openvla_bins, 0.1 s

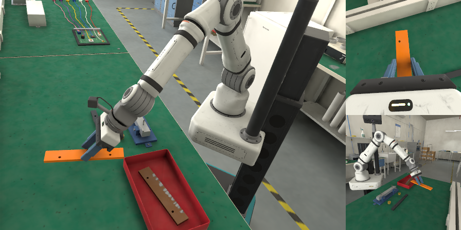R -252 105 783, -71 64 28, -22 -59 78, 39. Base. Camera 689, 15 -80 -59

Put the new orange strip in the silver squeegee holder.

135 118 143 124 146 141 0 128 128 128
